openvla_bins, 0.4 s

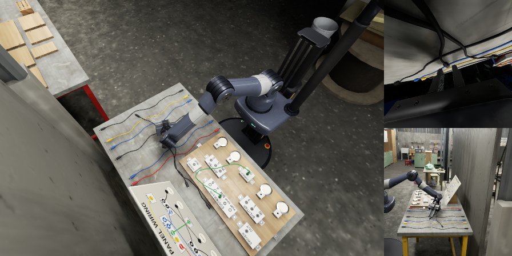R -157 -35 1147, -20 -41 89, -98 17 -14, 23. Base. Camera 1008, 3 -50 -87

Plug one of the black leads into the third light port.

127 132 137 128 128 128 53 128 128 128
